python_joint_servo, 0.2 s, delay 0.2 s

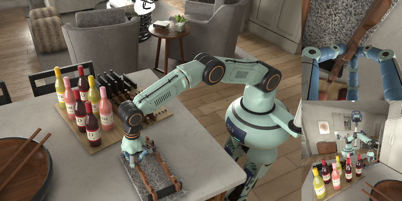R joints -5 57 48 0 71 4, 675 57 71, 0 1 -100, 100 1 0, 14, tips 0 -20 144, 9 9 142, -9 9 142. Torso joints 320. Base. Camera 932 776 954, -34 -72 -60, -90 43 -2
arm.servo_j([-0.080, 0.994, 0.845, 0.007, 1.235, 0.068])
arm.gripper.move(0.014)
arm.move_thumb(0.000, -0.020, 0.144)
arm.move_index(0.009, 0.009, 0.142)
arm.move_middle(-0.009, 0.009, 0.142)
torso.move(0.320)
base.move(0.000, 0.000, 0.000)

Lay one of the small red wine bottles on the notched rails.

arm.servo_j([-0.035, 0.879, 0.912, -0.037, 1.198, 0.036])
arm.gripper.move(0.080)
arm.move_thumb(0.000, -0.048, 0.146)
arm.move_index(0.042, 0.024, 0.146)
arm.move_middle(-0.041, 0.025, 0.147)
